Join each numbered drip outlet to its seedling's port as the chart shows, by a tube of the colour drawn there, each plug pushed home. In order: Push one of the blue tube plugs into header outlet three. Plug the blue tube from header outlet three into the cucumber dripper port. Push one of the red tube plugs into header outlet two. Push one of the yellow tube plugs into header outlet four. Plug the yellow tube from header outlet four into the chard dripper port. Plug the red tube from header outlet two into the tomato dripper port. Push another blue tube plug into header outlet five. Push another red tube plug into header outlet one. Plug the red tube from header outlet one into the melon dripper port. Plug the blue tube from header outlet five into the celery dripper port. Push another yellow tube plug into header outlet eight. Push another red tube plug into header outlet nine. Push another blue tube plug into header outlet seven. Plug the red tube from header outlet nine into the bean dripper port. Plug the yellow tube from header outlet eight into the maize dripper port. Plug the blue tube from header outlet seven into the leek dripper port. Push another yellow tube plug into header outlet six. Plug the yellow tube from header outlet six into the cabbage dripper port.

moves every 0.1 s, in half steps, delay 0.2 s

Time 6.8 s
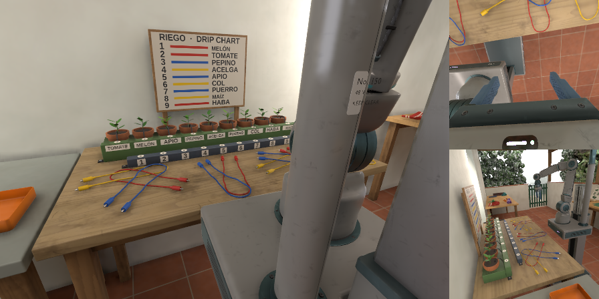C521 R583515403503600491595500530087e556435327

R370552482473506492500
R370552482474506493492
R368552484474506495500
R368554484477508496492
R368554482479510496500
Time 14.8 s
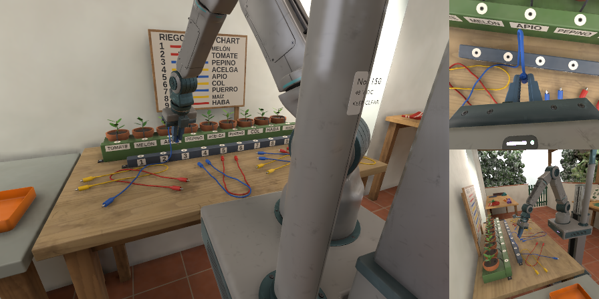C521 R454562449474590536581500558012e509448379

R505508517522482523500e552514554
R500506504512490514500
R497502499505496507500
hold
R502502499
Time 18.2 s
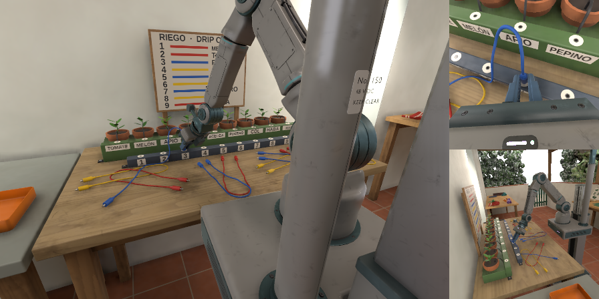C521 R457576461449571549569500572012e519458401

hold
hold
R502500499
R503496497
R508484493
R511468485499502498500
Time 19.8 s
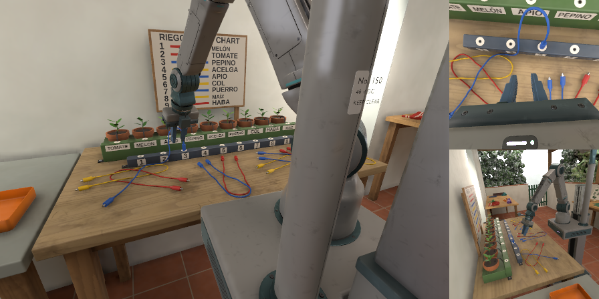C521 R454560433485595527588501547024e505446367

R453500407447538481500
R453502407444538484500
R454504408443538488500
R454510408443538493500
R454522408443538497500
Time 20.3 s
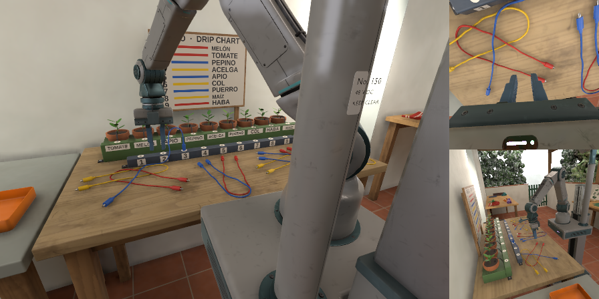C521 R442560409503598482599500515024e494453370

R460538417442536500500
R467556436443536504500
R478558457450534505500
R489544479462526507500
R497526493476518505500
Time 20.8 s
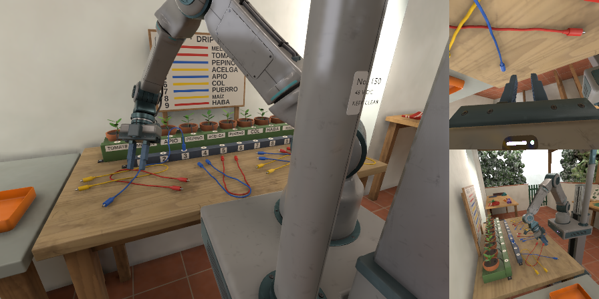C521 R433570390490578439599499483024e487465382

R500512500489508505500
R500504500496502502500
hold
hold
R485508489
R467514477
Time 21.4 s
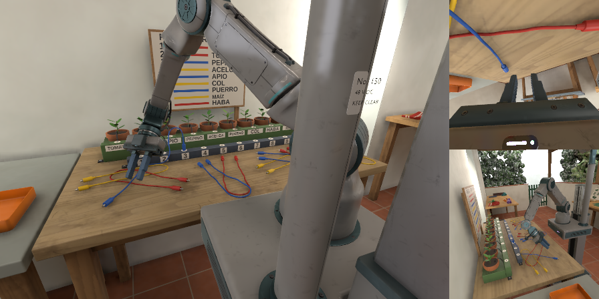C521 R432574390483571432597500476024e487468388

R452524468
R450530466
R452532466
R455532469
R468532479
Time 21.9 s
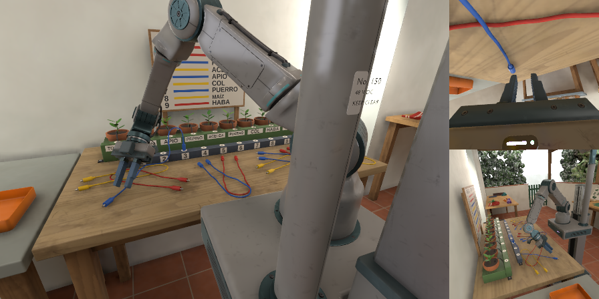C521 R424578384483571432597500476024e482473386

R483528490
R494520496
R497512499
R500506500
hold
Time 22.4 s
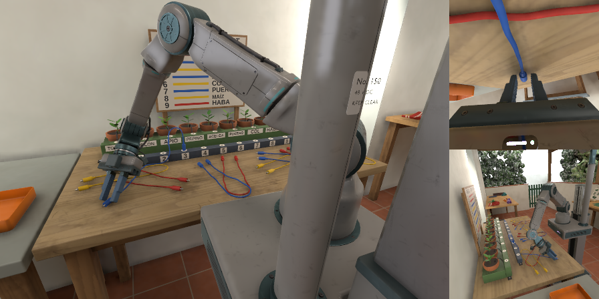C521 R417586379483571432597500476024e476479386

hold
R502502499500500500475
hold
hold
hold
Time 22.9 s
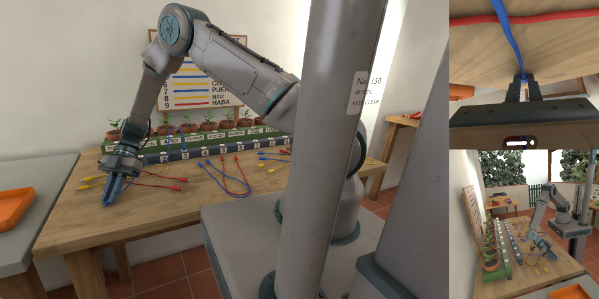C521 R417586379483571431597500476013e476480386

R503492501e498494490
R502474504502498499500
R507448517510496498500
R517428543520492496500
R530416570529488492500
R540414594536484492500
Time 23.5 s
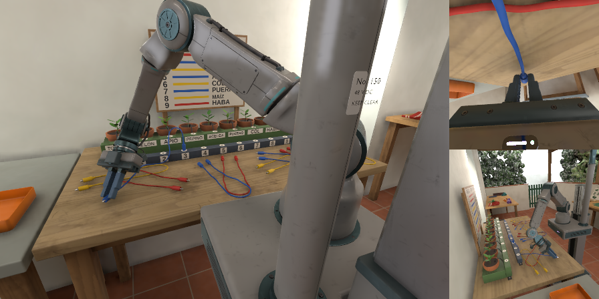C521 R418579381485574435597500478013e479473382

R549416610540482492500
R551416615543482493500
R551418615543484495500
R549424616544484497500
R550444618544482497500
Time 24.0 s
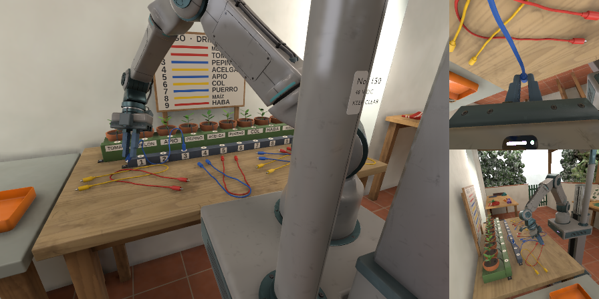C521 R428559404496591458600500490013e487462377

R550470618543482500500
R552492617543482500500
R552500617544482502500
R549500616545482503500
R551500615543484504500e513490501
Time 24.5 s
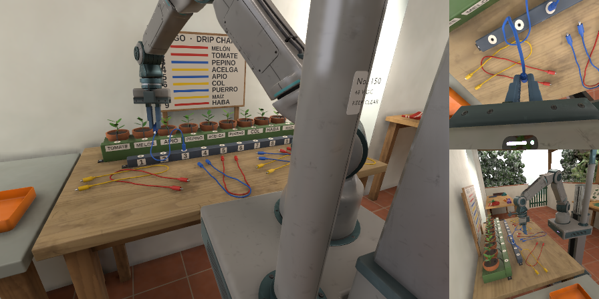C521 R440547434500600495600500505013e494455375

R552502617543484506500e513494506
R550502618544482508500
R551508615542482509500
R551520615543482511500
R546538602544484512500
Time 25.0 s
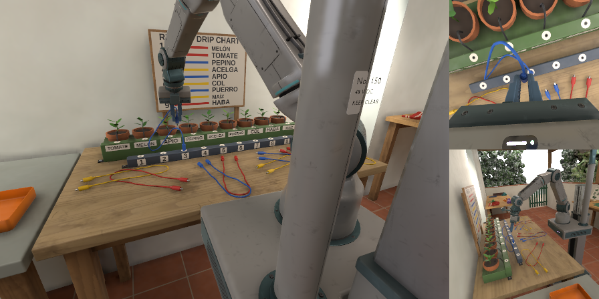C521 R453547464493594532598500520012e498453377

R535554581542484513500
R523556551535484512500
R512544523528488510500
R505526507517494506500
R500510500508498503500
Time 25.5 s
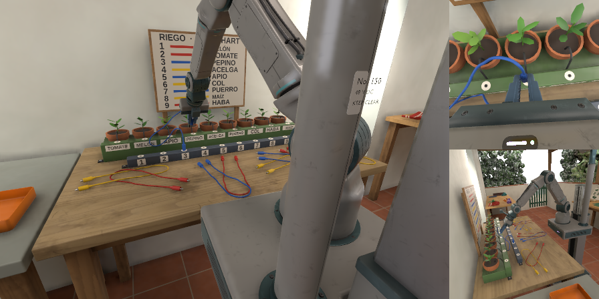C521 R463558488477575562594500535012e503457390

R500504500
hold
hold
hold
R502510499
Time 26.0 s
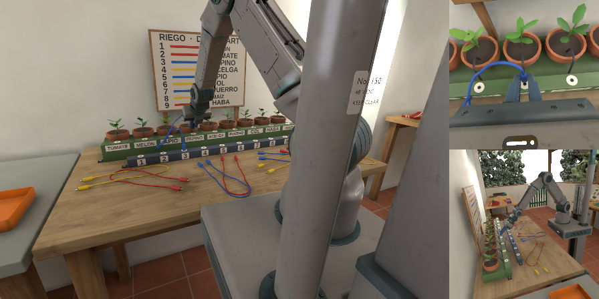C521 R464560488474570566593500537012e503458390

R501520497
R501524497
R500522500
R501518502
R501522502
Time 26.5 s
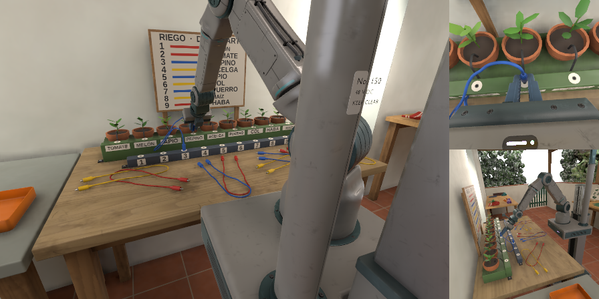C521 R464564488474570566593500537012e502459392

R501528502
R500534504
R500536504
hold
hold
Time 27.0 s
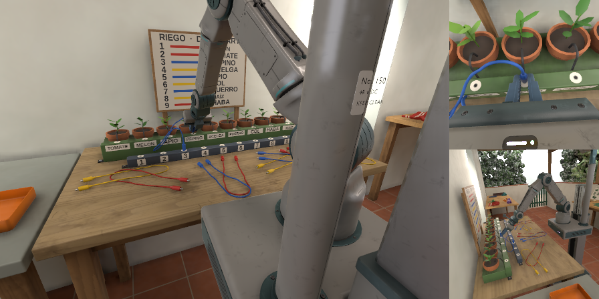C521 R464564488473568568593500537013e502460393

hold
R502512499
R500486500
R501476502
R500476504
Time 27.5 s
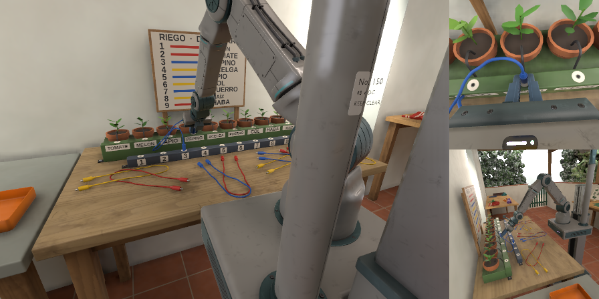C521 R464566488474570566593500537013e501461393

R500488504
R499506503
R500510500
R502512499
R501516502
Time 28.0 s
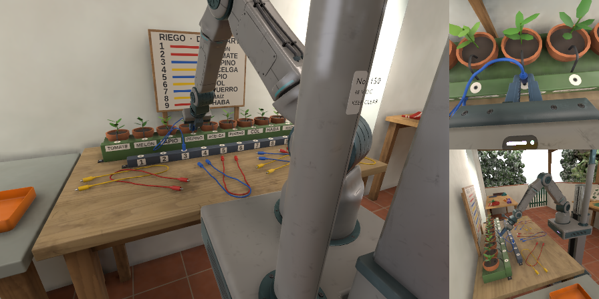C521 R464564489474571566593500537013e502460392

R501518502
R499524503
R499530503
hold
R499530503
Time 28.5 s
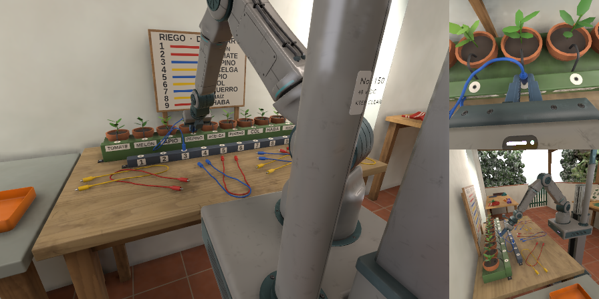C521 R464564489473569567593500537013e501461393

hold
hold
R500512500
R503496497
R505490491
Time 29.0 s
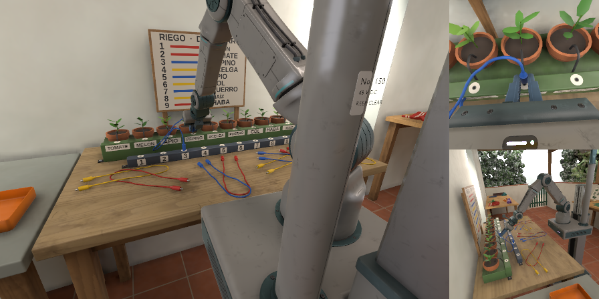C521 R463565489473568568593500537013e502461393

R506490487
R503498490
R500504496
R502510499
R502512499
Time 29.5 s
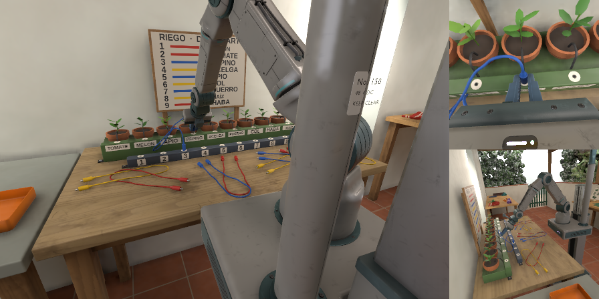C521 R464563487474570566593500537013e502459391

R500516500
R499520503
R499524503
R499530503
R499530503
